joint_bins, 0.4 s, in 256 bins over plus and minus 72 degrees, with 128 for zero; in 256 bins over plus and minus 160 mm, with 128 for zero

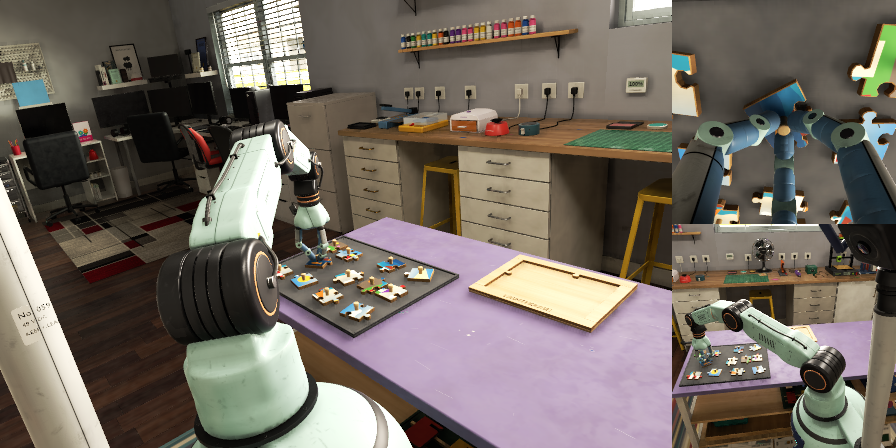R joints 51 63 47 7 65 76, 413 -535 855, 0 -1 -100, -63 -78 0, 9, tips 0 -13 147, 11 6 147, -11 6 148. Torso joints 270. Base. Camera -530 262 1379, 69 -64 -34, -71 -69 -13

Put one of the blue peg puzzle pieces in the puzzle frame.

129 124 130 128 129 127 0 128 132 126 123 125 125 133 125 125 128 128 128 128
